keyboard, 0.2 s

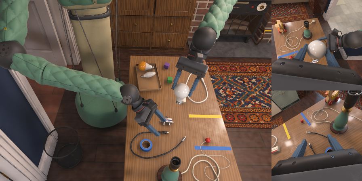R 118 786 466, 67 67 -32, -43 0 -91, 70. L 190 605 522, -35 74 -58, -86 0 51, 58. Base. Camera 930, 1 76 65, 100 -1 0

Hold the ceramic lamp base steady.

L> x5 B 19 -8 0.7
